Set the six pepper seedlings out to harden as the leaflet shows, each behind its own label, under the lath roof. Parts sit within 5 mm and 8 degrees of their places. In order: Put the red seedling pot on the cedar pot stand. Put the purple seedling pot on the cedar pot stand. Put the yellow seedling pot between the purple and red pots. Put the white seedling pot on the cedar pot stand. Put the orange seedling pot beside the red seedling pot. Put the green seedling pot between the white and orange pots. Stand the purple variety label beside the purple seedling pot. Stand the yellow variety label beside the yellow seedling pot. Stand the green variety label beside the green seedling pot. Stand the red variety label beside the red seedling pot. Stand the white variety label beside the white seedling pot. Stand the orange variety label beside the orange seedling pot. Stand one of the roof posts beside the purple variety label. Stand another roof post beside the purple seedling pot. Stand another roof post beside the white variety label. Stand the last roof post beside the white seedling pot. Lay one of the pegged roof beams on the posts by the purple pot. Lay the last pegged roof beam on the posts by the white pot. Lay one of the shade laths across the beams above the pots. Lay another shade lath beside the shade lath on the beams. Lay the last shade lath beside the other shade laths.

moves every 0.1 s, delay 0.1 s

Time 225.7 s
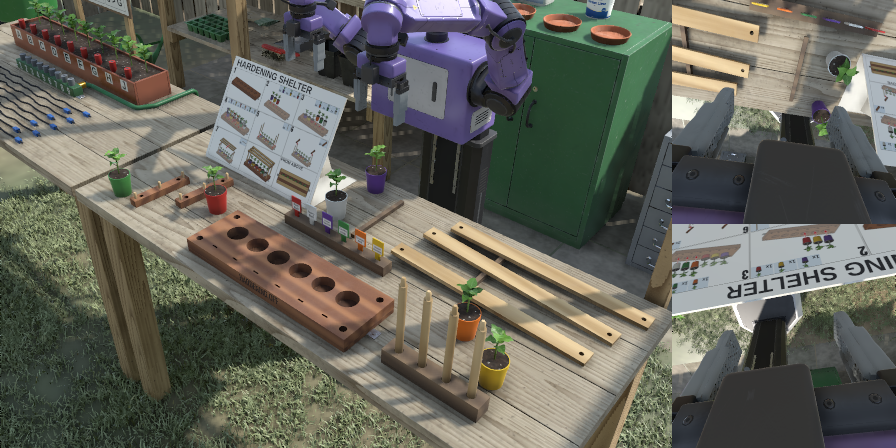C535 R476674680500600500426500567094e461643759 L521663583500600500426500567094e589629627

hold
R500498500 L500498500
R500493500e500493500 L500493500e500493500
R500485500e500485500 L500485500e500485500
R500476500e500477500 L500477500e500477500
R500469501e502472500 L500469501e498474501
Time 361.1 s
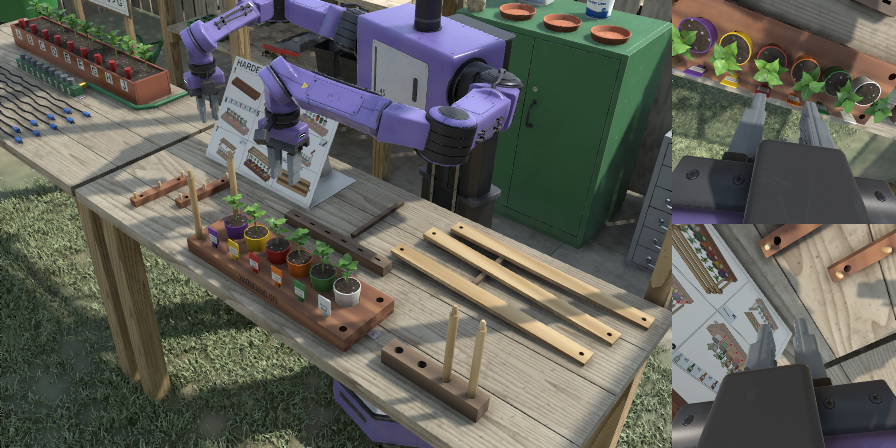C535 R412705663500600500410500456022e456650734 L473686554499600500583501444036e547642523

L557503435e566511478
L556503434e566510484
L556503435e567512489
L556503434
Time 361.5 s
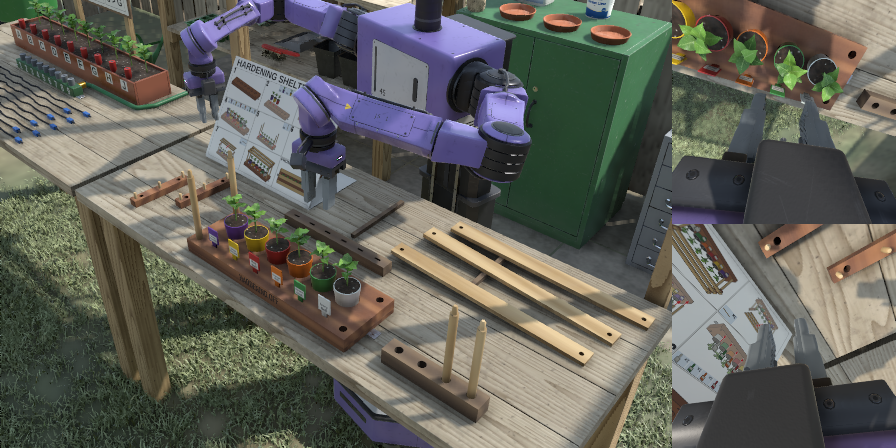C535 R412705662500600500410500456022e456650734 L491687533499600500583501444036e570646514

L556503434
L556503434
L556502435
L556502435
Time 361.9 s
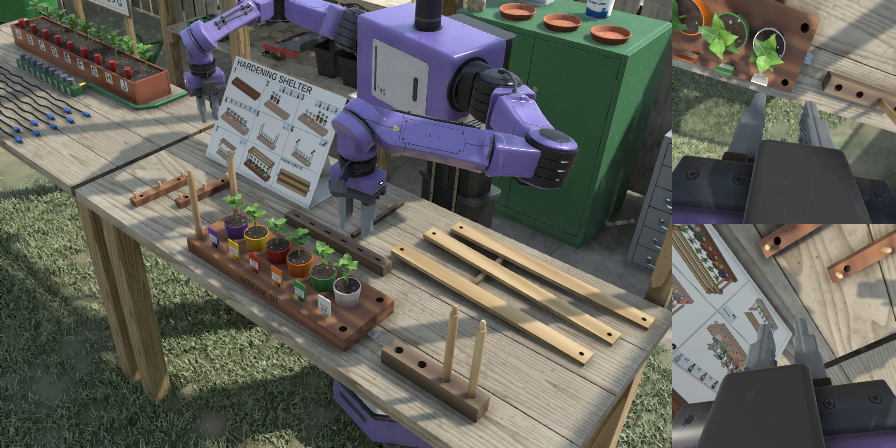C535 R412705662500600500410500456022e456650734 L509688512499600500583501444036e590649514

L556502435
L556502435
L555502436
L553502438
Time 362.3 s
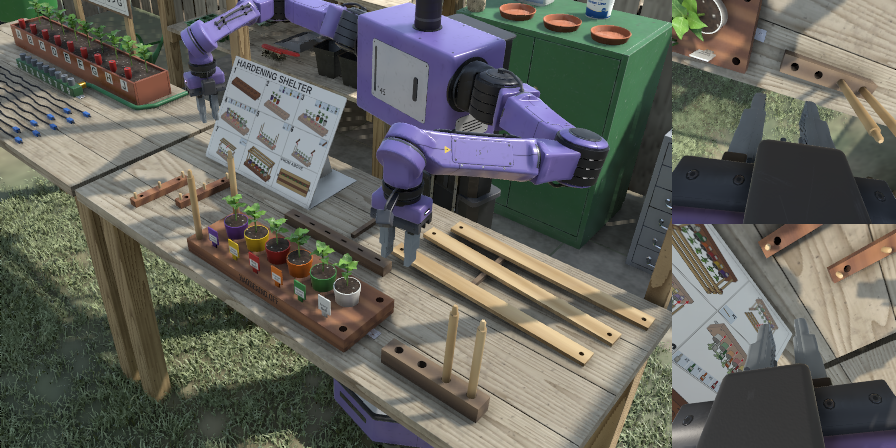C535 R412705662500600500410500456022e456650734 L528688491500600500583500444036e605650517

L547502444
L541502452
L531501463
L523501473
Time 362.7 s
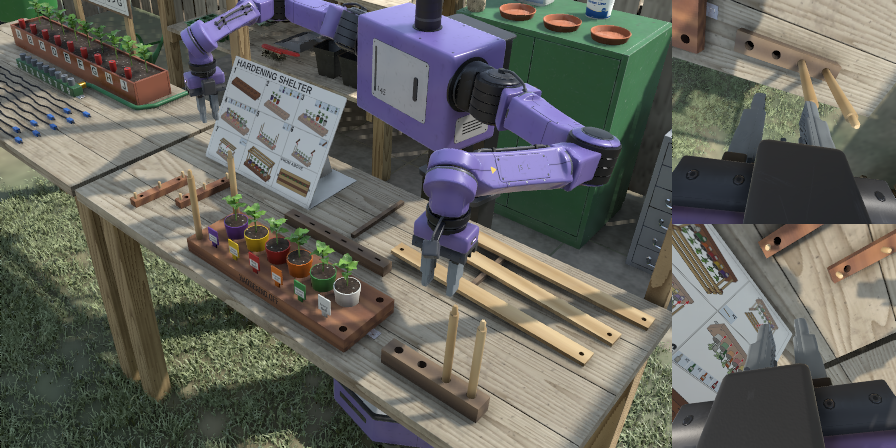C535 R412705662500600500410500456022e456650734 L543689473500600501583501444036e611651519

L513500484
hold
hold
L500500500
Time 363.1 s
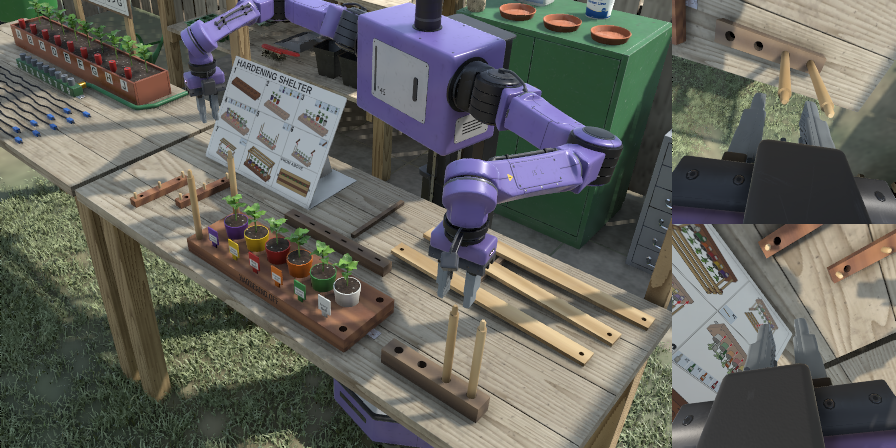C535 R412705662500600500410500456022e456650734 L548689467500600500583500444036e612651519

hold
hold
L500513500
L500526500
L501540500
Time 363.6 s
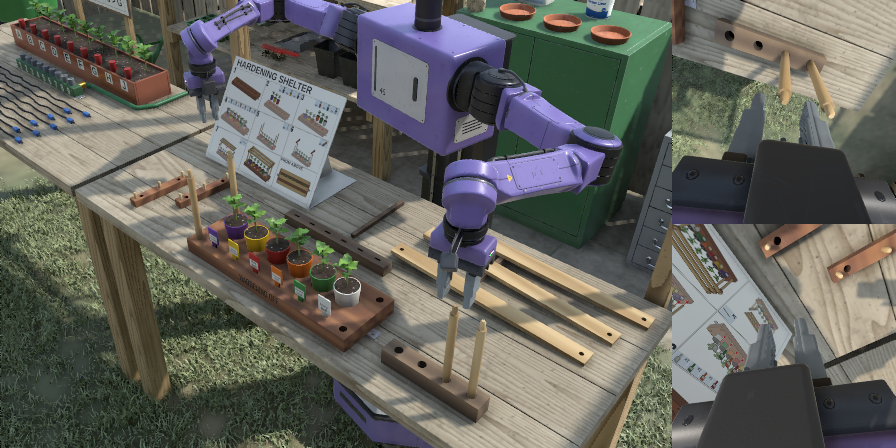C535 R412705662500600500410500456022e456650734 L548691467500600500583500444036e612651519

L500544500
L500540500
L500530500
L500519500
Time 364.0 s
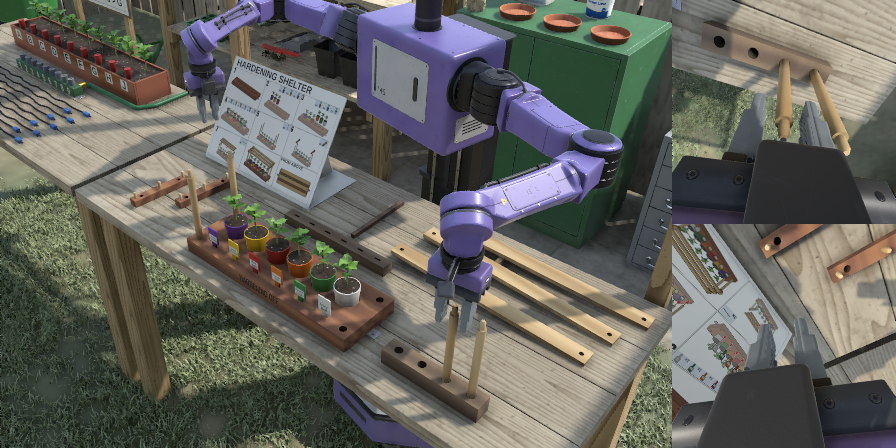C535 R412705662500600500410500456022e456650734 L548704467500600500583500444036e613653520

L500509500
L500504501
hold
hold
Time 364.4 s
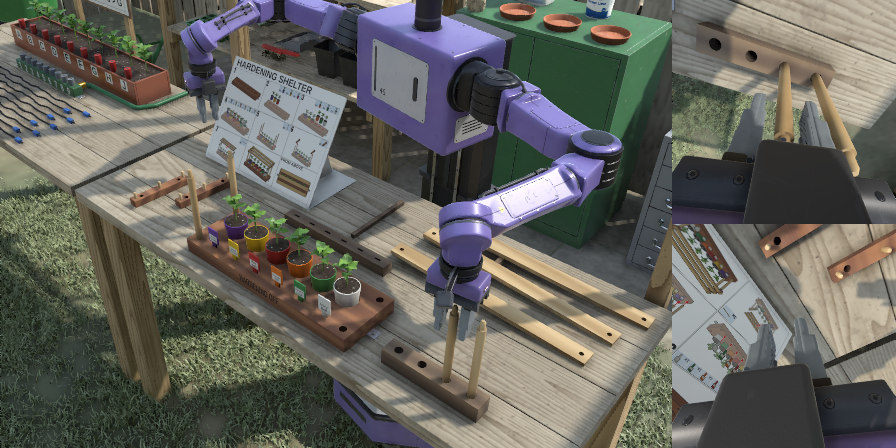C535 R412705662500600500410500456022e456650734 L548708467500600500583500444036e613653520

L500500500500500500474
hold
hold
hold
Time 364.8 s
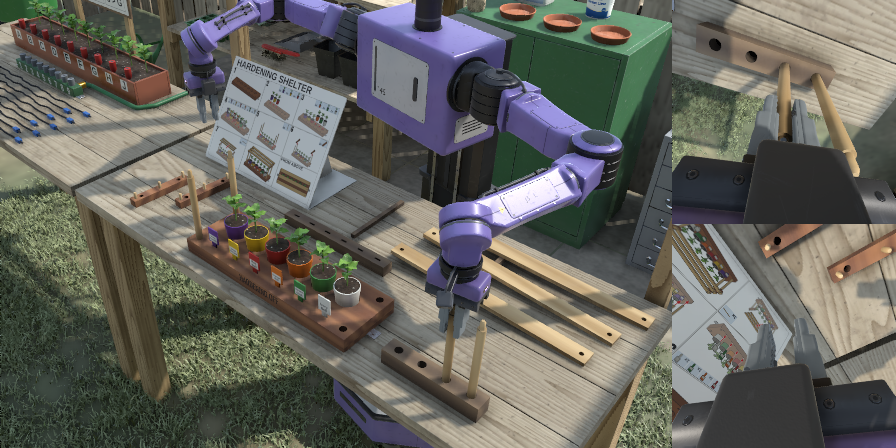C535 R412705662500600500410500456022e456650734 L548708467500600500583500444015e613653520

hold
L500500500500500500493
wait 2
L500490500
L500480500
L499469501
L495465504
L481466514
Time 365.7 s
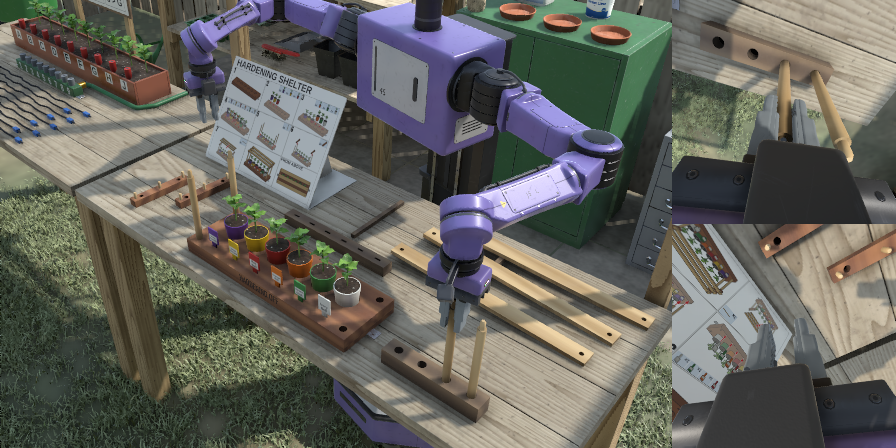C535 R412705662500600500410500456022e456650734 L548703467500600500583500444015e613653520

L463470526
L447479538
L438486544
L434492547
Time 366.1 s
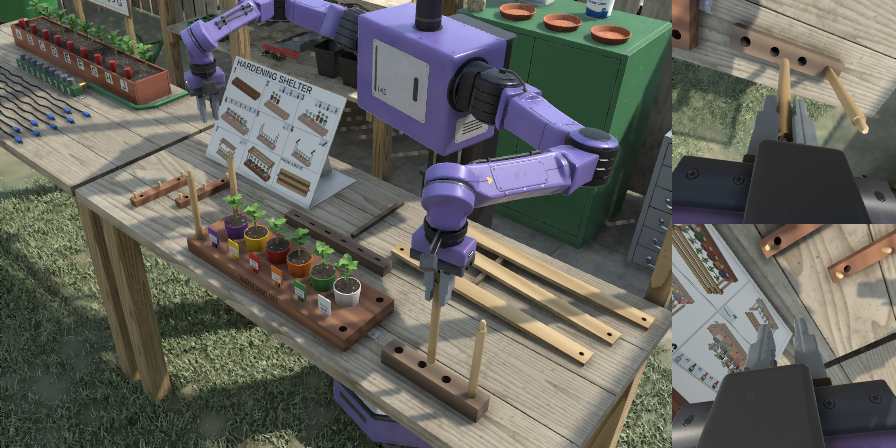C535 R412705662500600500410500456022e456650734 L539693474500600500583500444015e609651518

L434495548e458495489
L435498547
L439502545
L447509538
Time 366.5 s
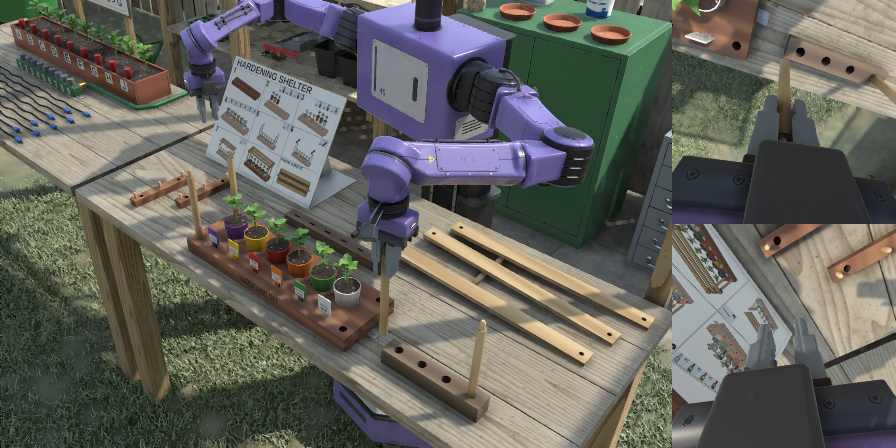C535 R412705662500600500410500456022e456650734 L517691489501600500583499444015e596648515

L459517530
L475522519
L488522509
L497515502
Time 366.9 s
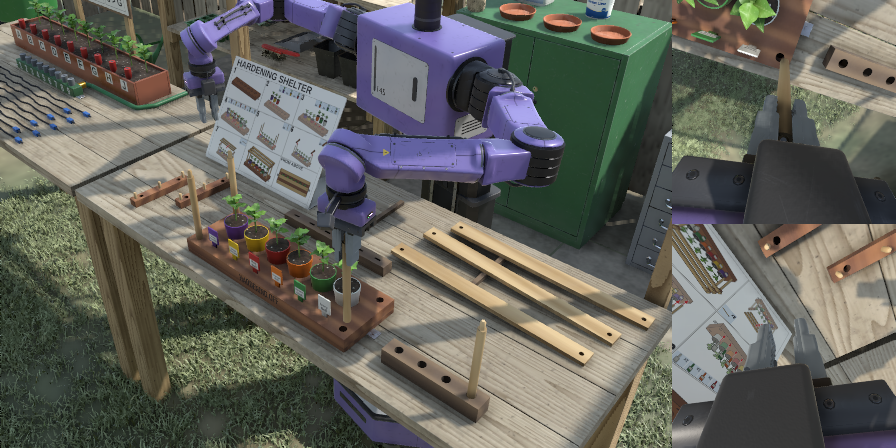C535 R412705663500600500410500456022e456650734 L502695500501600500583499444015e584648513

hold
hold
L500500500
hold
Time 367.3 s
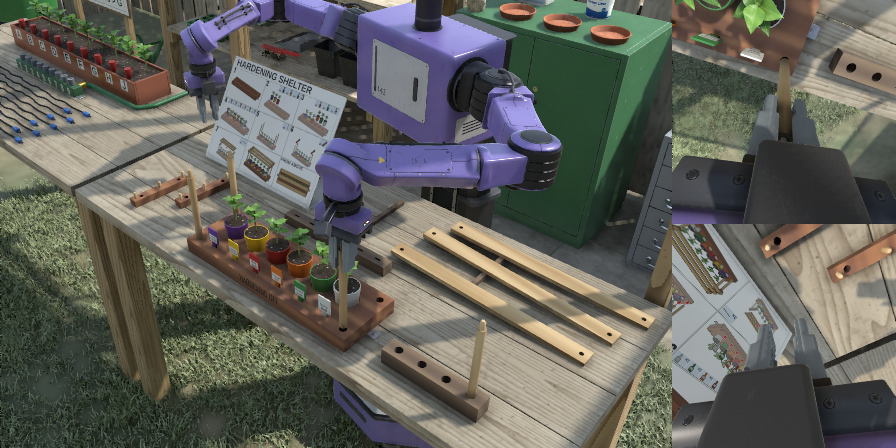C535 R412705662500600500410500456022e456650734 L501699500500600500583500444015e584649513

hold
hold
L500501500
L500503500
L500505500
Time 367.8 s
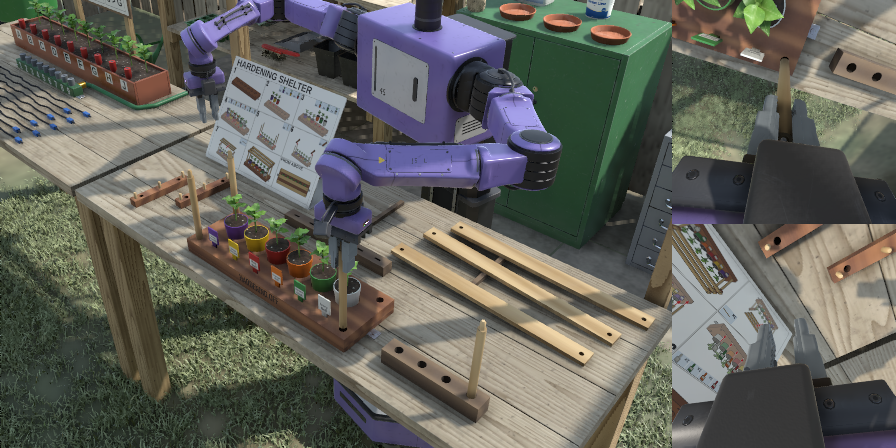C535 R412705662500600500410500456022e456650734 L501699500500600500583500444015e584649513

L500507500
L500507500
L500508500
L501507500
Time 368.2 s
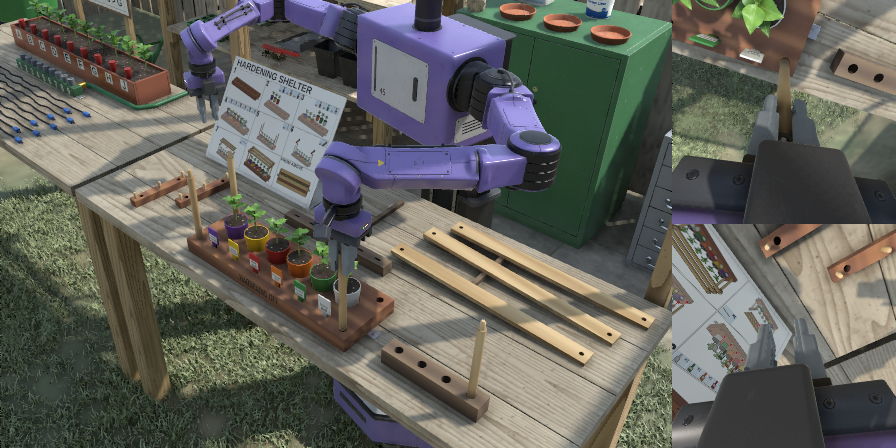C535 R412705662500600500410500456022e456650734 L501701500500600500583500444015e584650513

L501507500
L500507500
L500507500
L500508500
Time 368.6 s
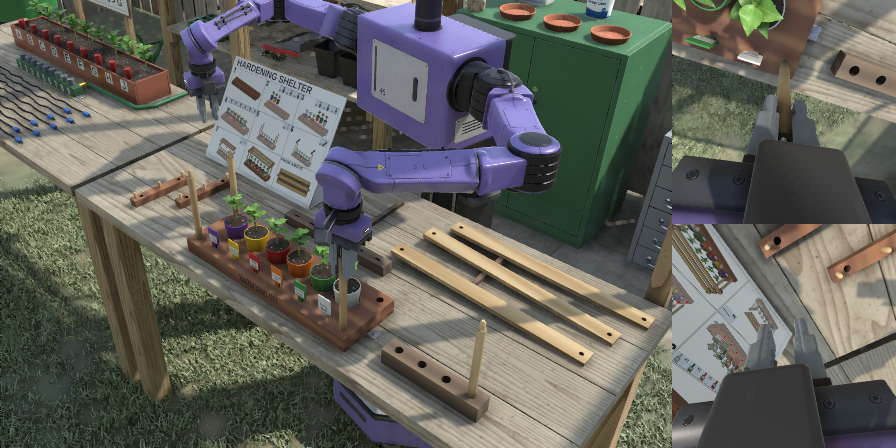C535 R412705662500600500410500456022e456650734 L501703500500600500583500444015e584650513

L500508500
L500508500e500507499
L500506500
hold
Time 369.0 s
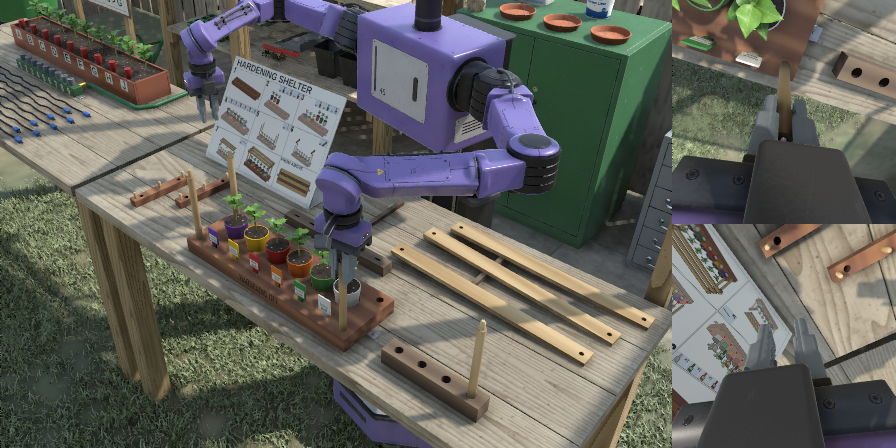C535 R412705662500600500410500456022e456650734 L501706500500600500583500444015e584651513

hold
hold
hold
R494504496500505500524 L500500501500500500521
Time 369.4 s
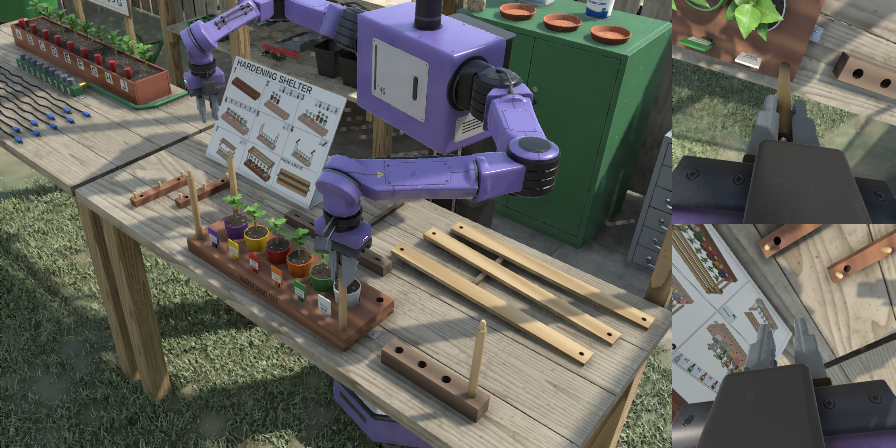C535 R412705662500600500410500456022e456649734 L501707500500600500583500444015e584652513

R486510491500512500500
R476518483500522500500
R468523478500531500500 L500499499
R463526475500539500500 L500490499
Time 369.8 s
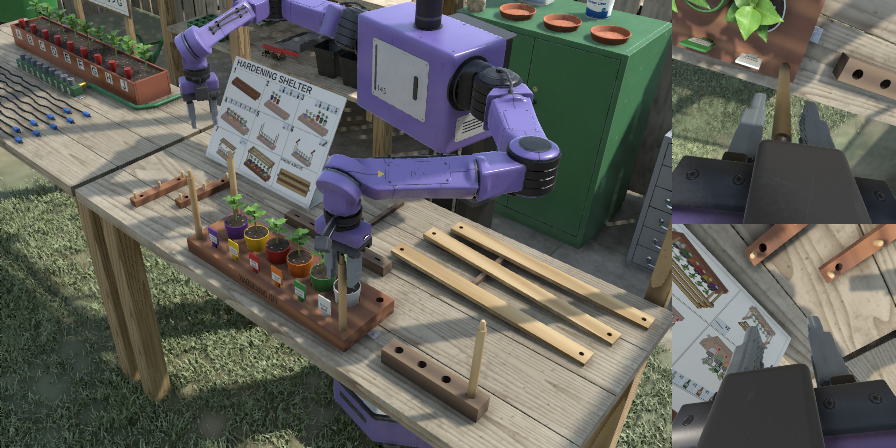C535 R408709659500600500405500470046e453648731 L501707501500600500583500444036e584652513

R462527474500543500500e475495459 L500480499
R462527474500545501500e477498458 L500470500
R463527475500545501500e478501455 L501464499
R464526475500543501500e481502455 L509457494500498500500
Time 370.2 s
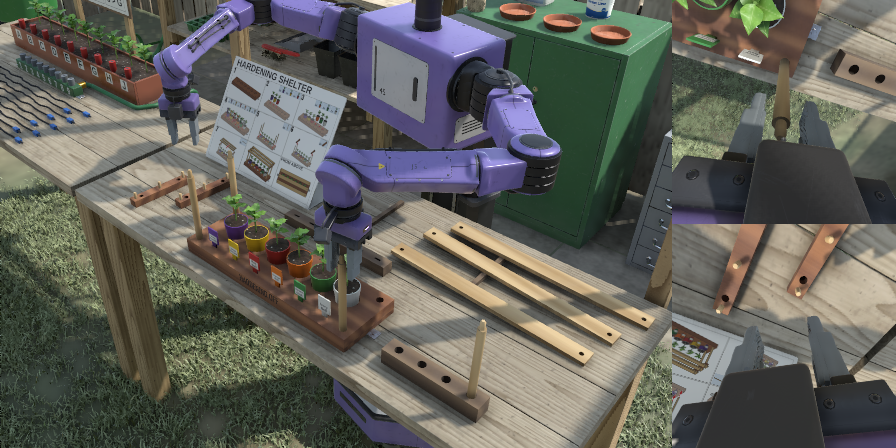C535 R395718651501600500401501517046e445645718 L501701500500600500583500444036e584651513

R465525476500541501500e483504454 L519455486500495500500
R468522477500535501500e486507456 L537464472500490500500
R472519480500529501500 L553479461500486500500
R478515484500521501500 L564494453500483500500
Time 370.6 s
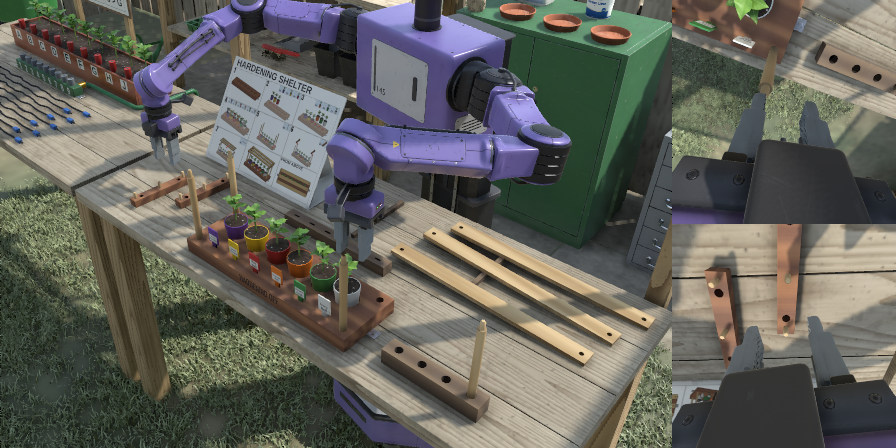C535 R384726643501600500419501558046e439646703 L508687495500600499586500450036e587647514

R484511488500515501500 L568501450500482500500
L568504450500481499500
R496503497499504501500 L567504450500481499500
L565504452500482499500
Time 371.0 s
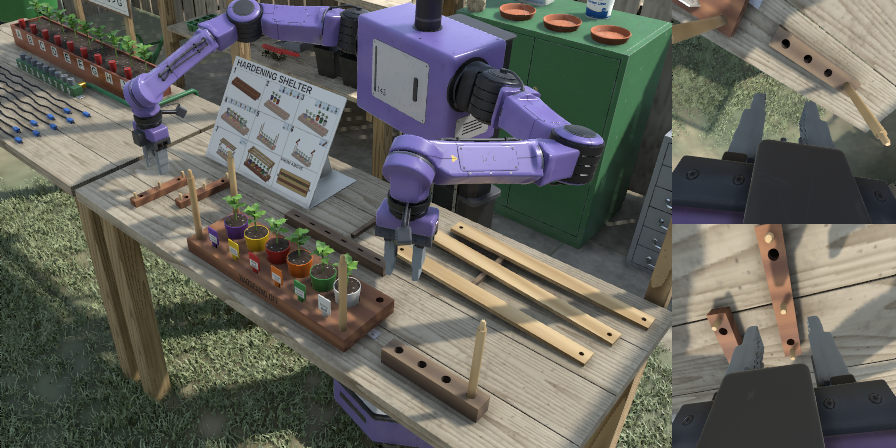C535 R379729639501600501429500571046e438649694 L530687479499600500595500468036e602648516

L562504454500483500500
L555504459500486500500
L547504465500489500500
L536503473500492499500
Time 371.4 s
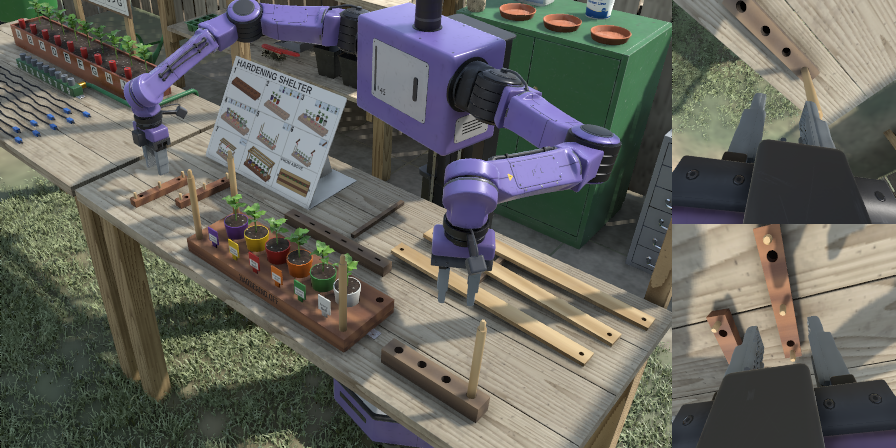C535 R379729639500600500430500571046e438649694 L550688464499600500599501487036e611650519

L525501481499494499500
L515500489
hold
L502500499500500500500
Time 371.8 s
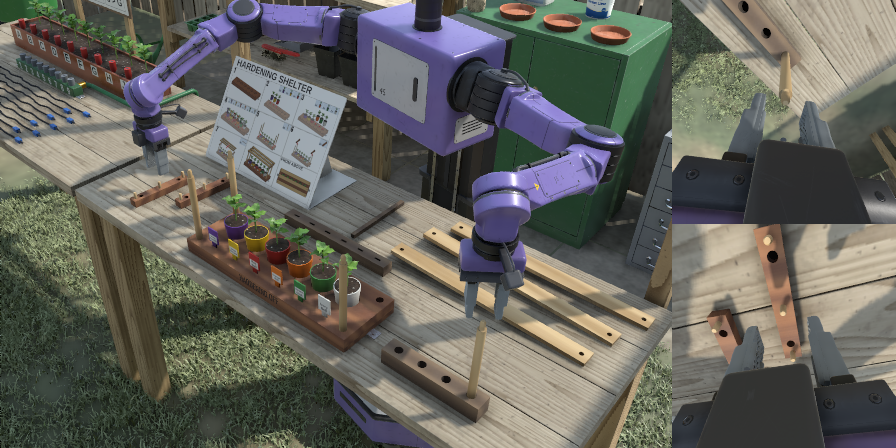C535 R379730639500600500430500571046e438649694 L558689458500600500600500493036e612650520

hold
hold
hold
hold
hold
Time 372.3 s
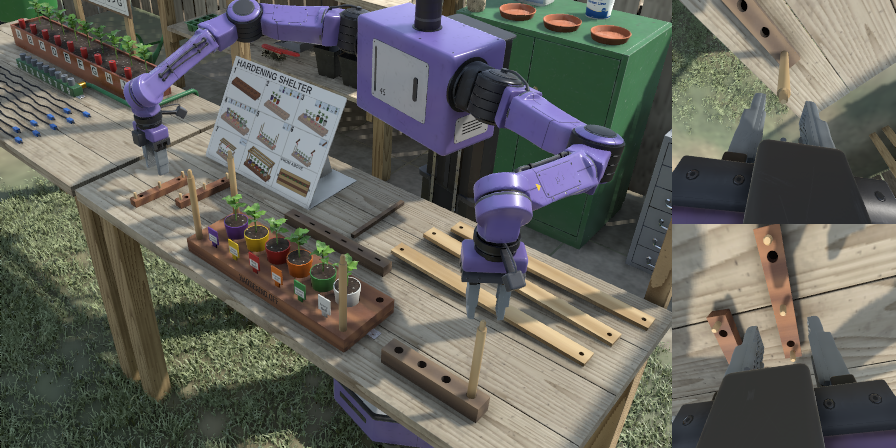C535 R379730639500600500430500571046e438649694 L558689458500600500600500493036e613650520

L500512500
L500525500
L500539500
L500544500
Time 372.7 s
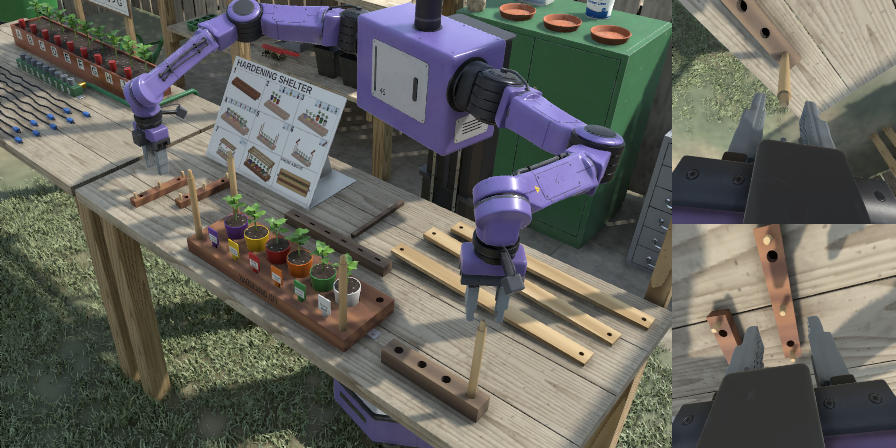C535 R379730639500600500430500571046e438649694 L558692458500600500600500493036e613651520

L500540500
L501531500
L501518500
L501510500
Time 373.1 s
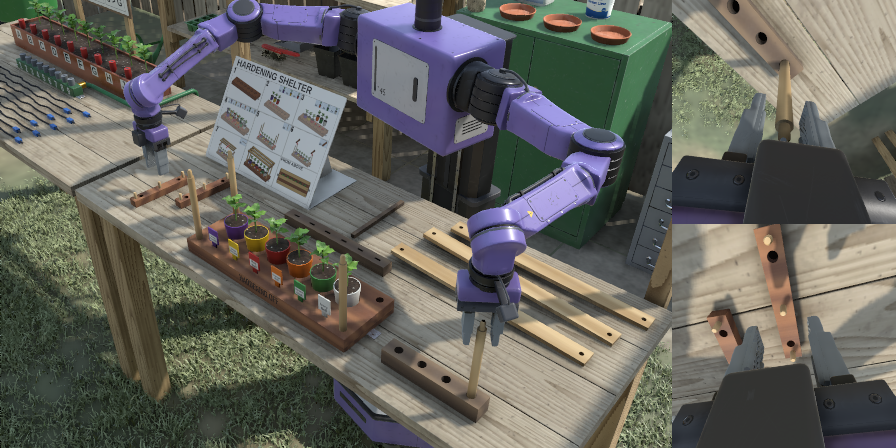C535 R379729639500600500430500571046e438649694 L558705458500600500600500493036e614652520

hold
hold
hold
L500500500500500500474
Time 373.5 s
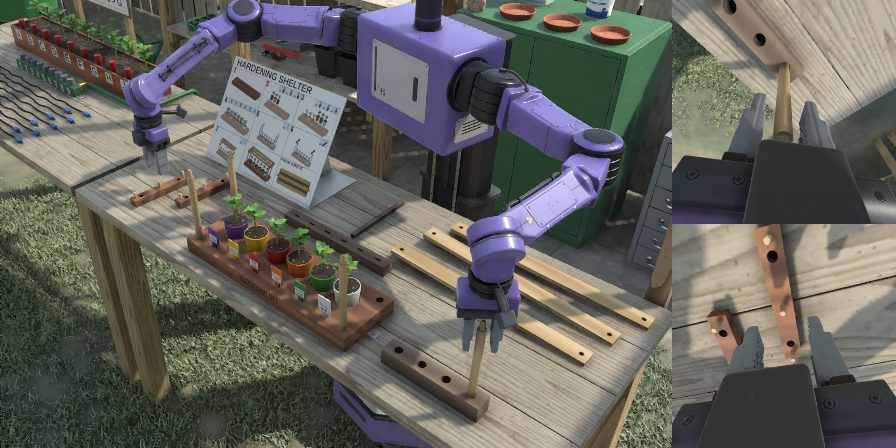C535 R379730639500600500430500571046e438649694 L558708458500600500600500493036e614653521

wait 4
L500499500500500500493
hold
hold
hold
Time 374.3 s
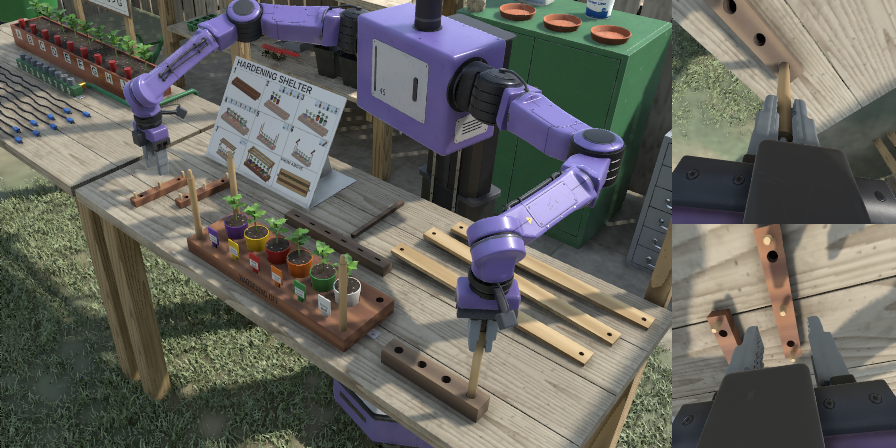C535 R379730639500600500430500571046e438649694 L558708458500600500600500493015e614653521

L500490500
L500480501
L498468502500499500500
L496464508500498500500
L486465524500494500500
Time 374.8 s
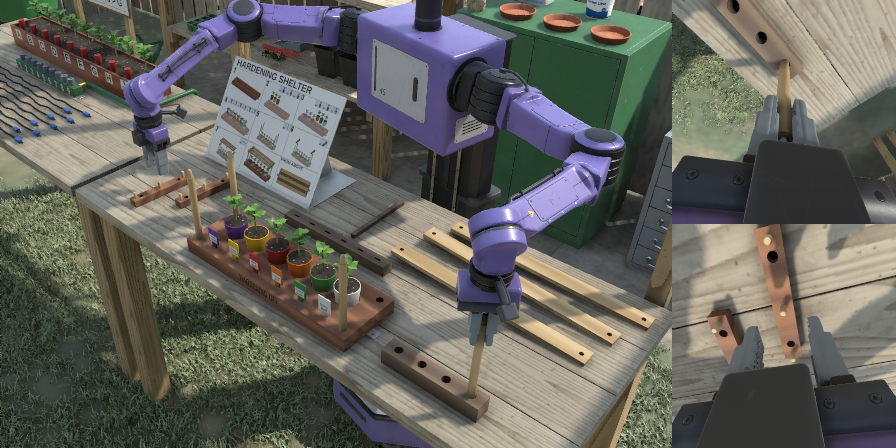C535 R379730639500600500430500571046e438649694 L558703458500600500600500493015e614652521

L475471543500491500500
L465480560500487500500
L460488569501485500500
L458494573501483500500
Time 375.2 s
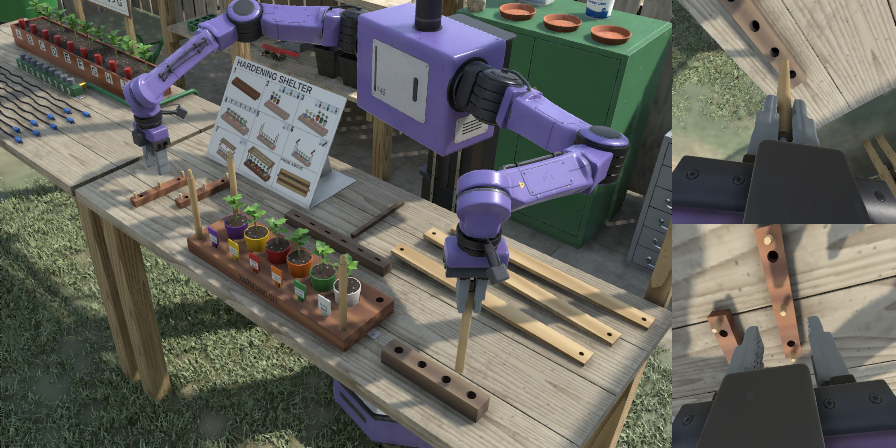C535 R379729639500600500430500571046e438649694 L552693468500600499600500502015e616651521

L457497574501482500500
L457497574501482500500
L457498574501482500500
L458499573502483500500e478495489
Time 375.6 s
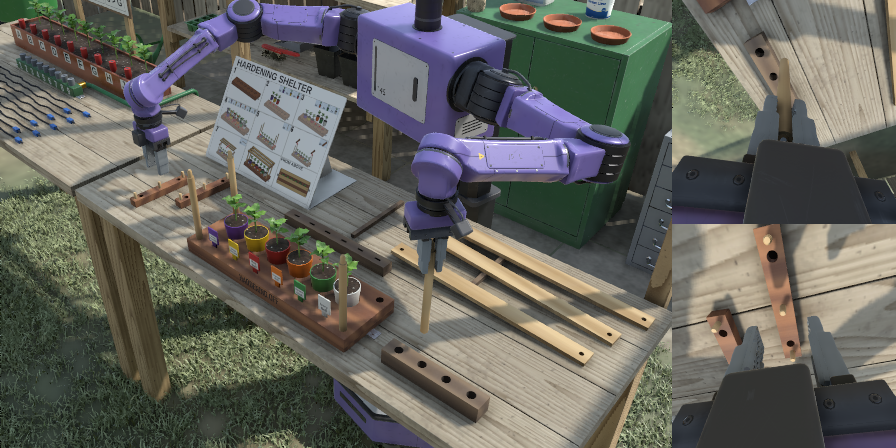C535 R379730639500600500430500571046e438649694 L538691492500600499598500521015e615651521

L460502570501484500500e473497488
L466510560501487500500e474498490
L473518548501490500500
L484523530
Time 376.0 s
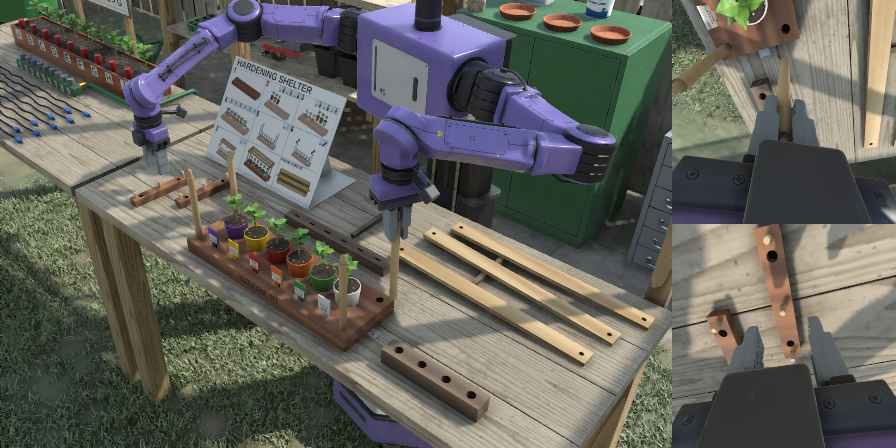C535 R379729639500600500430500571046e438649694 L525691514501600499592500539015e607649518

L492523515501497501500
L498517505
hold
hold
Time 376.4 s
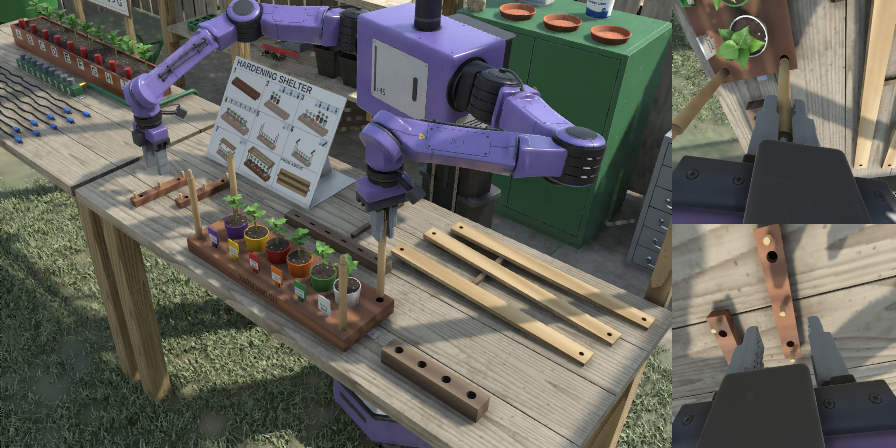C535 R379730639500600500430500571046e438649694 L520698522500600500590500543015e604649517

hold
hold
hold
R500500500 L500501500
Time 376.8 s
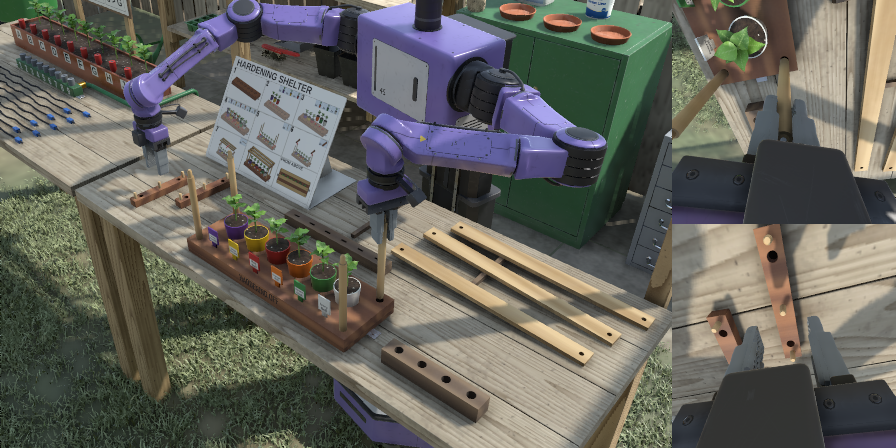C535 R379730639500600500430500571046e438649694 L520699522500600500590500543015e604650517

L500503500
L500505500
L500507500
L500507500
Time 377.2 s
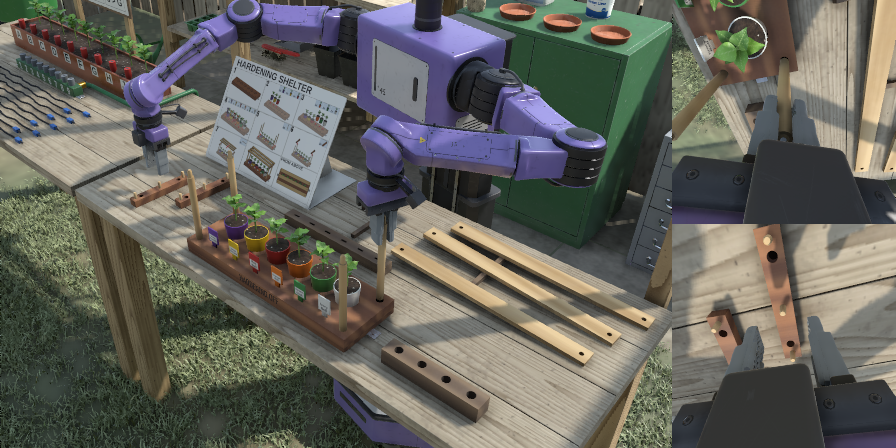C535 R379730639500600500430500571046e438649694 L520700522500600500590500543015e604650517

L500508500
L500507500
L501508500
L500507500
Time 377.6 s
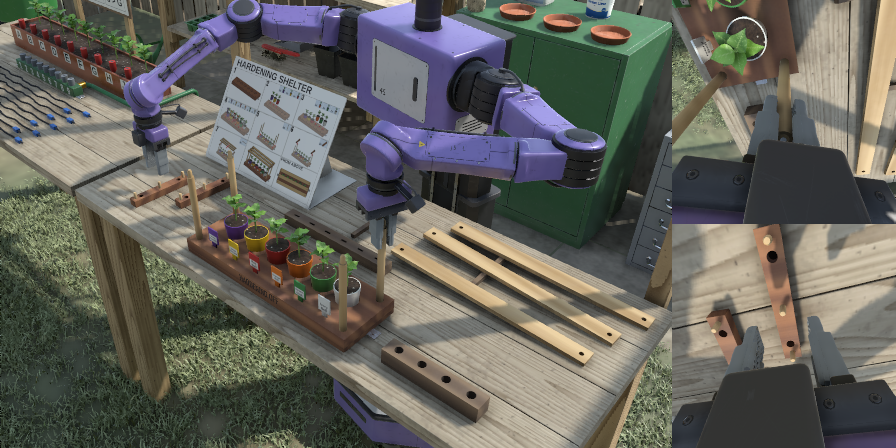C535 R379730639500600500430500571046e438649694 L520702522500600500590500543015e604650517

L500508501
L500507500
L500507500
L500507500
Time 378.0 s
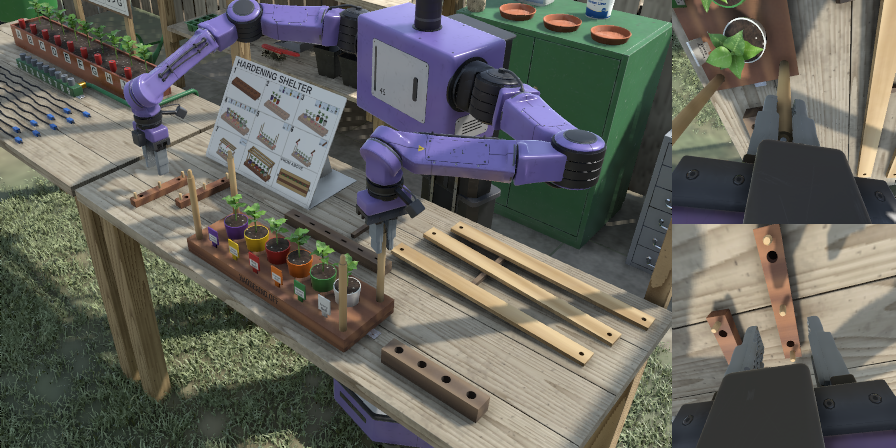C535 R379730639500600500430500571046e438649694 L520705522500600500590500543015e604651517

L500506500
hold
hold
hold
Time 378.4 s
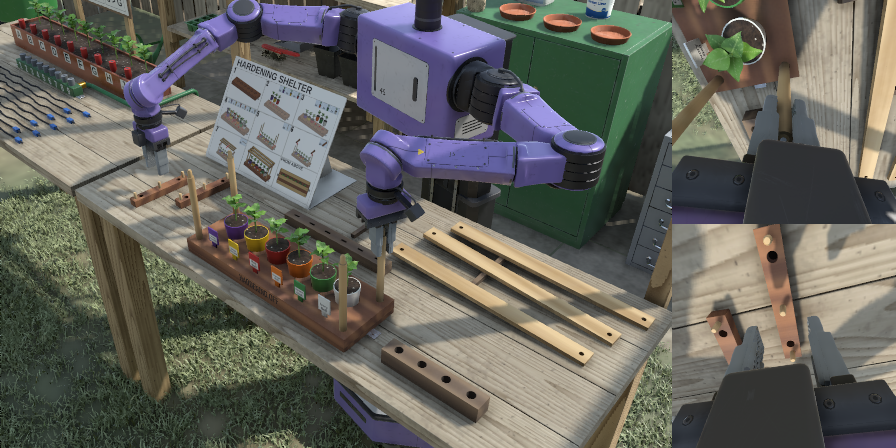C535 R379730639500600500430500571046e438649694 L520707522500600500590500543015e604651517

hold
R499512499 L500500501500500500521
R498524498
R498537498
R498541498 L500498500
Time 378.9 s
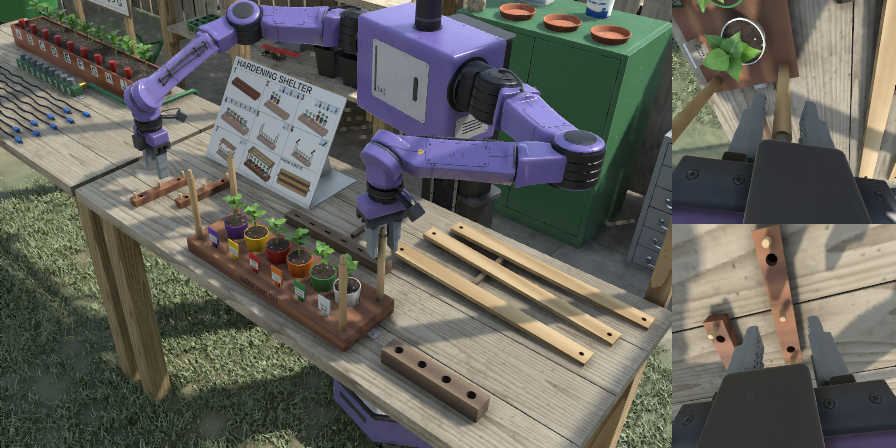C535 R379734639500600500430500571046e437650693 L520707522500600500590500543036e604651517

R499537500 L500490500
R500529500e500516492 L501479500
R500517501e500512497 L501466500
R500509500 L500458500
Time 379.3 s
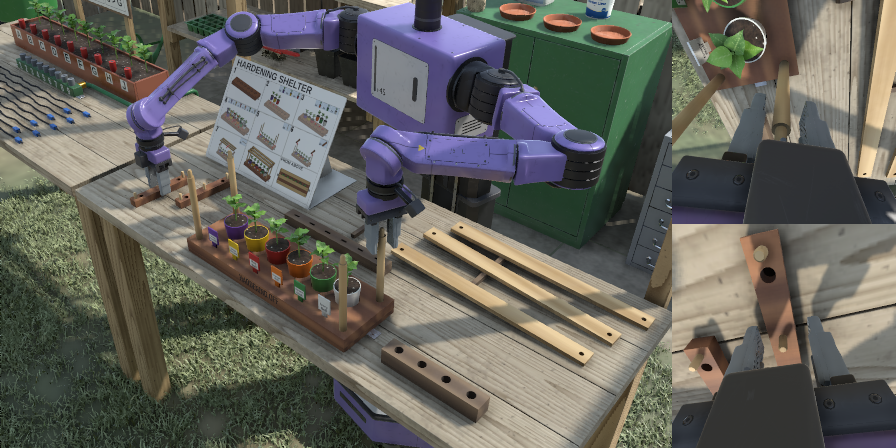C535 R378746638500600500430500571046e437656688 L520703522500600500590500543036e604651517

R500504500 L500460500
L500468500
L500481500
hold
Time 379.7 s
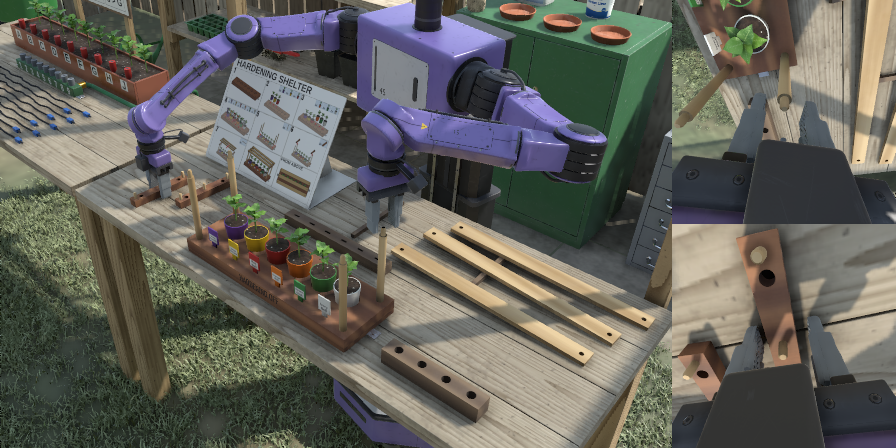C535 R378747638500600500430500571046e437658688 L520691522500600500590500543036e604648517

R500499500 L500497500
R500499500501500500473
hold
hold
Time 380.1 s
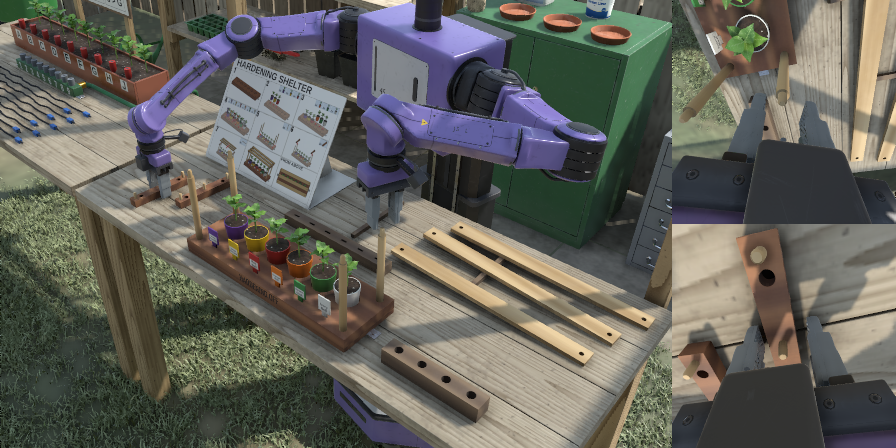C535 R378747638500600500430500571029e437658688 L520689522500600500590500543036e603647517

R500500500500500500500
hold
R500500500500500500492
hold
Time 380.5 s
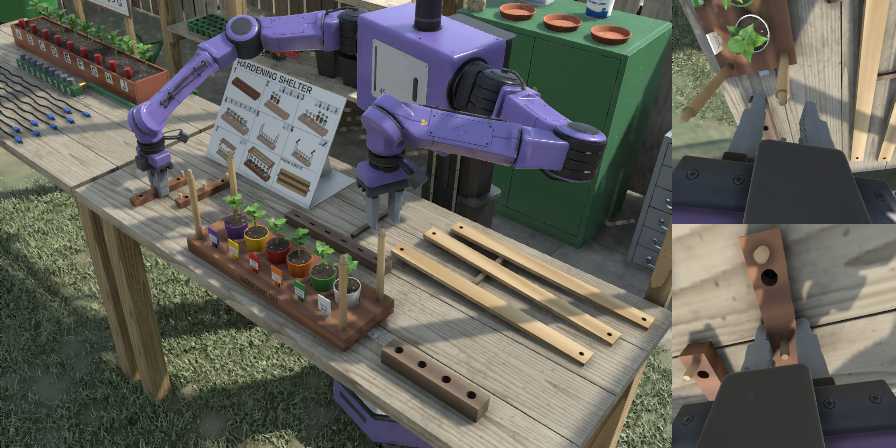C535 R378747638500600500430500571025e437658688 L520689522500600500590500543036e603647517

hold
hold
hold
hold
R501488499 L499490507
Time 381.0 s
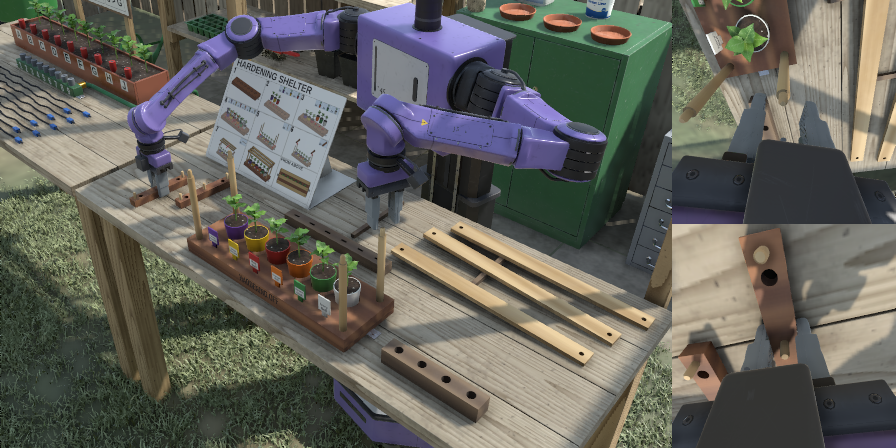C535 R378747638500600500430500571025e437658688 L520689522500600500590500543036e603647517

R504475497 L498478516
R512458487500499500500 L496461529
R523449476 L495448539e481479498
R533444464e502470505 L494439546e476472499
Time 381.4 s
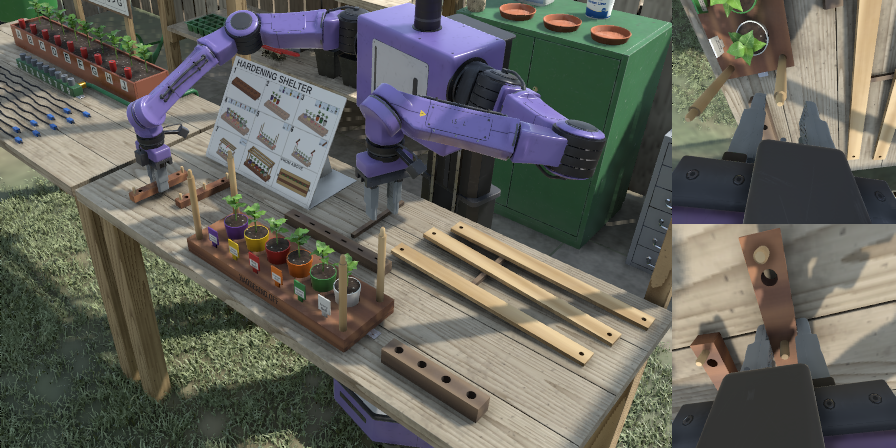C535 R379741637500600501429499571025e437654690 L520684526500600500590500543036e602645516

R539445458500499499500 L494436548e472465502
R542447454500498499500 L493435548e472458506
R543447452 L493435549e472454510
R544448452500498499500 L493434550e473451515
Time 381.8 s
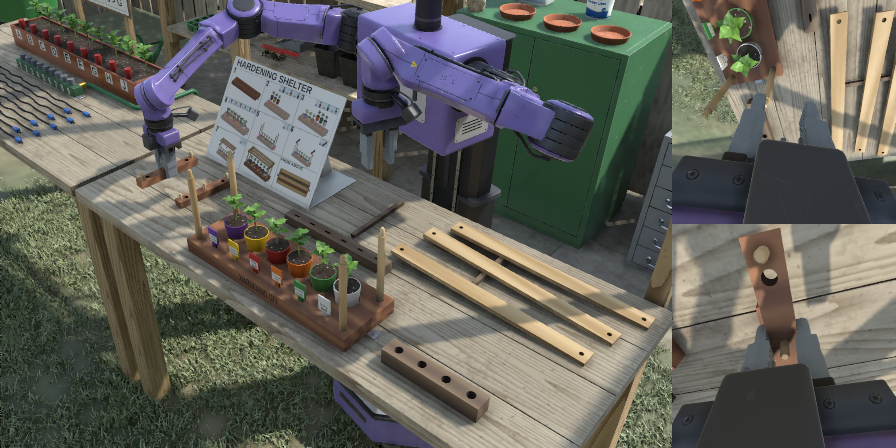C535 R391723625500600500429500570025e438644691 L517663541500600500590501543036e594635516

R544448452 L494434550e474449520
R544448452500498500500 L494434550e476448526
R543448452 L494434549e478448531
R543450453500498500500 L494436548e480450536
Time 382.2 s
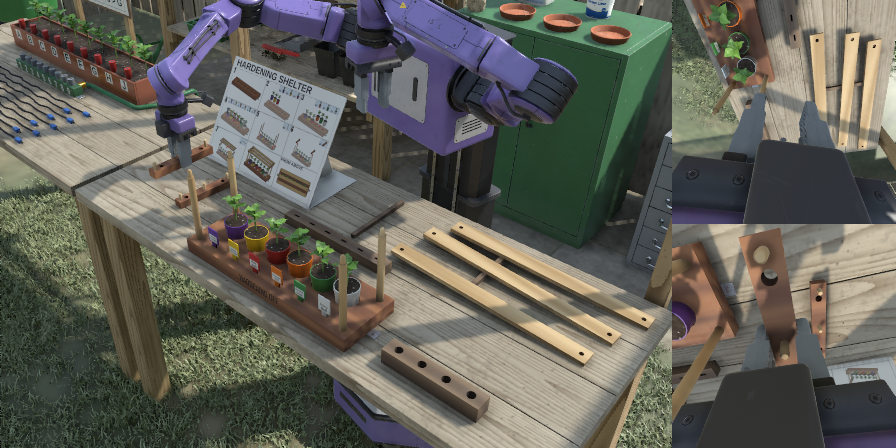C535 R405706609500600500427500569025e439635684 L515642557500600500590500543036e585618522

R542452455 L494438547e483452540
R538461459 L494445542e486458540
R533472464500499499500 L495452536e489465537
R524489474 L496464527
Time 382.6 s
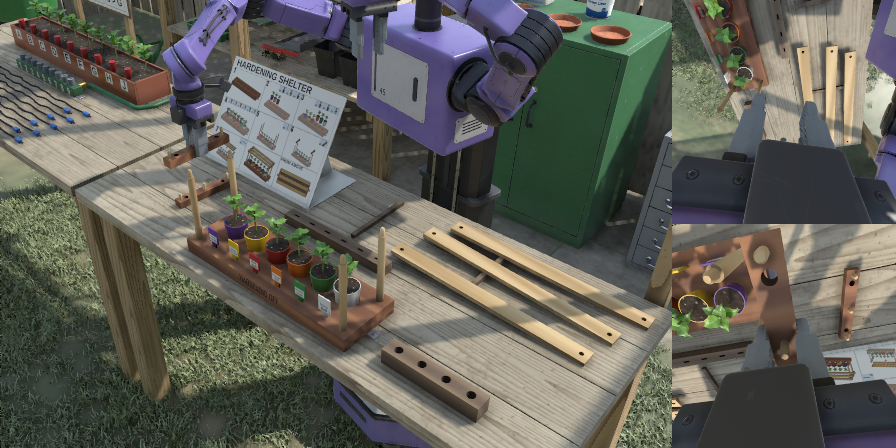C535 R419690594500600501426499568025e443626674 L513621572500600500590500543036e579602535

R515503483 L497474519
R506509492 L497485511
R502507497 L498493505
hold
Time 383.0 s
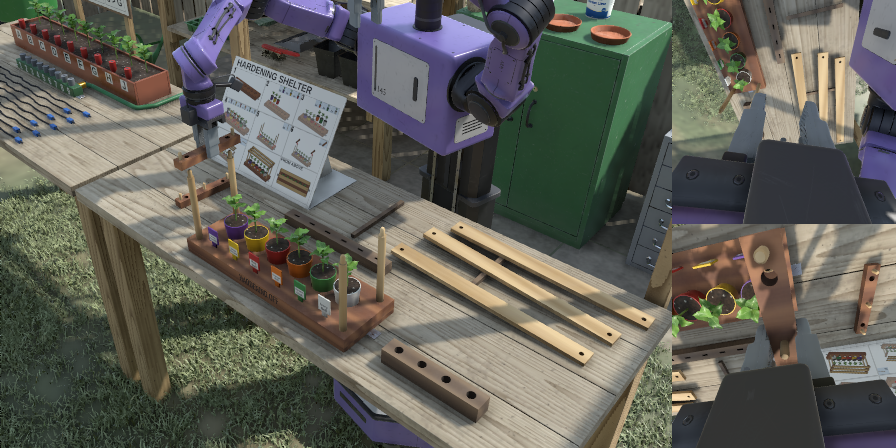C535 R426689587501600501426500567025e445625668 L512611580500600500590500543036e577595543

hold
hold
hold
R501501500
